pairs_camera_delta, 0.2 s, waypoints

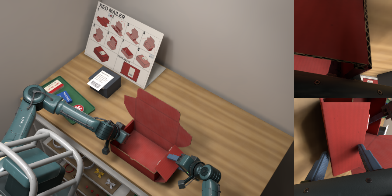R 116 262 1460, -53 -7 84, -60 -66 -44, 62. L -99 161 1601, 33 16 93, -79 -50 37, 10. Base. Camera 2141, 1 -64 -76

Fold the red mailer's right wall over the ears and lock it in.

R: position x=-23 y=-18 z=+7 rotation rx=-3.0 ry=+6.6 rz=-3.0 grip=-7 | L: position x=-1 y=+5 z=+6 rotation rx=+0.4 ry=-1.3 rz=+0.6 grip=-2
